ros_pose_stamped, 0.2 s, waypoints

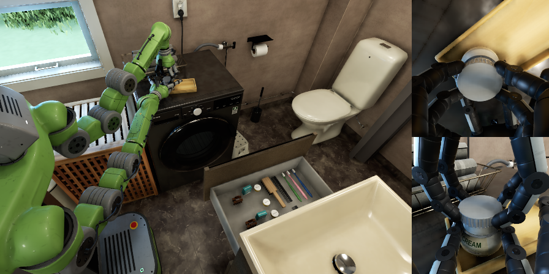R 540 552 356, 57 81 -14, 82 -57 0, 126, tips 18 -97 133, 18 77 147, -18 32 158, -18 -31 158. L 548 562 367, 0 -1 -100, 64 -77 1, 32, tips 20 23 145, 18 -25 145, -18 -26 145, -18 24 145. Camera 347 -472 1063, 26 61 -75, 93 -37 2
right_pose: {position: {x: 0.5400, y: 0.5518, z: 0.3562}, orientation: {x: -0.670, y: -0.352, z: -0.580, w: 0.302}}
right_gripper: {position: 0.1261}
right_thumb: {thumb_x: 0.0184, thumb_y: -0.0974, thumb_z: 0.1333}
right_index: {index_x: 0.0184, index_y: 0.0770, index_z: 0.1469}
right_middle: {middle_x: -0.0184, middle_y: 0.0325, middle_z: 0.1579}
right_ring: {ring_x: -0.0184, ring_y: -0.0308, ring_z: 0.1579}
left_pose: {position: {x: 0.5482, y: 0.5620, z: 0.3672}, orientation: {x: 0.940, y: 0.342, z: 0.000, w: 0.003}}
left_gripper: {position: 0.0323}
left_thumb: {thumb_x: 0.0195, thumb_y: 0.0228, thumb_z: 0.1454}
left_index: {index_x: 0.0184, index_y: -0.0255, index_z: 0.1451}
left_middle: {middle_x: -0.0184, middle_y: -0.0256, middle_z: 0.1452}
left_ring: {ring_x: -0.0184, ring_y: 0.0240, ring_z: 0.1455}

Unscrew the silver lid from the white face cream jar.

right_pose: {position: {x: 0.5402, y: 0.5517, z: 0.3550}, orientation: {x: -0.671, y: -0.352, z: -0.579, w: 0.300}}
right_thumb: {thumb_x: 0.0184, thumb_y: -0.0976, thumb_z: 0.1331}
right_index: {index_x: 0.0184, index_y: 0.0771, index_z: 0.1468}
right_middle: {middle_x: -0.0184, middle_y: -0.0238, middle_z: 0.1410}
right_ring: {ring_x: -0.0184, ring_y: 0.0307, ring_z: 0.1359}
left_pose: {position: {x: 0.5482, y: 0.5618, z: 0.3698}, orientation: {x: 0.940, y: 0.340, z: 0.000, w: 0.003}}
left_gripper: {position: 0.0177}
left_thumb: {thumb_x: 0.0187, thumb_y: -0.0089, thumb_z: 0.1287}
left_index: {index_x: 0.0184, index_y: 0.0199, index_z: 0.1196}
left_middle: {middle_x: -0.0184, middle_y: 0.0209, middle_z: 0.1188}
left_ring: {ring_x: -0.0184, ring_y: -0.0217, ring_z: 0.1188}
